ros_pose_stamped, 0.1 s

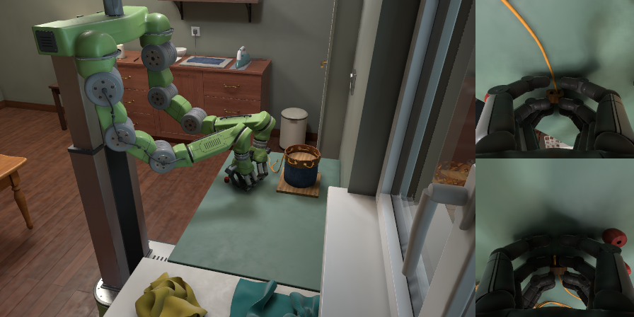R 468 77 799, 5 8 -100, -87 49 0, 11, tips 19 -13 130, 18 14 130, -18 14 130, -18 -13 131. L 489 127 809, -13 -25 -96, 87 -48 0, 12, tips 18 14 130, 18 -14 131, -18 -14 130, -18 14 130. Base. Camera 758 -1137 1638, -22 84 -49, 97 25 0
right_pose: {position: {x: 0.4676, y: 0.0773, z: 0.7991}, orientation: {x: -0.506, y: 0.861, z: 0.023, w: 0.040}}
right_gripper: {position: 0.0107}
right_thumb: {thumb_x: 0.0187, thumb_y: -0.0131, thumb_z: 0.1303}
right_index: {index_x: 0.0184, index_y: 0.0135, index_z: 0.1302}
right_middle: {middle_x: -0.0184, middle_y: 0.0137, middle_z: 0.1302}
right_ring: {ring_x: -0.0184, ring_y: -0.0133, ring_z: 0.1311}
left_pose: {position: {x: 0.4886, y: 0.1270, z: 0.8089}, orientation: {x: 0.853, y: 0.502, z: -0.121, w: 0.073}}
left_gripper: {position: 0.0122}
left_thumb: {thumb_x: 0.0182, thumb_y: 0.0139, thumb_z: 0.1305}
left_index: {index_x: 0.0184, index_y: -0.0143, index_z: 0.1309}
left_middle: {middle_x: -0.0184, middle_y: -0.0140, middle_z: 0.1301}
left_ring: {ring_x: -0.0184, ring_y: 0.0138, ring_z: 0.1301}
base: {forward: 0.0000, left: 0.0000, turn_left: 0.000}

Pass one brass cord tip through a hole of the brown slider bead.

right_pose: {position: {x: 0.4673, y: 0.0778, z: 0.7983}, orientation: {x: -0.506, y: 0.861, z: 0.024, w: 0.040}}
right_gripper: {position: 0.0117}
right_thumb: {thumb_x: 0.0177, thumb_y: -0.0139, thumb_z: 0.1313}
right_index: {index_x: 0.0184, index_y: 0.0132, index_z: 0.1307}
right_middle: {middle_x: -0.0184, middle_y: 0.0134, middle_z: 0.1309}
right_ring: {ring_x: -0.0184, ring_y: -0.0133, ring_z: 0.1305}
left_pose: {position: {x: 0.4885, y: 0.1267, z: 0.8075}, orientation: {x: 0.853, y: 0.503, z: -0.120, w: 0.072}}
left_thumb: {thumb_x: 0.0182, thumb_y: 0.0142, thumb_z: 0.1313}
left_index: {index_x: 0.0184, index_y: -0.0143, index_z: 0.1312}
left_middle: {middle_x: -0.0184, middle_y: -0.0144, middle_z: 0.1308}
left_ring: {ring_x: -0.0184, ring_y: 0.0148, ring_z: 0.1311}
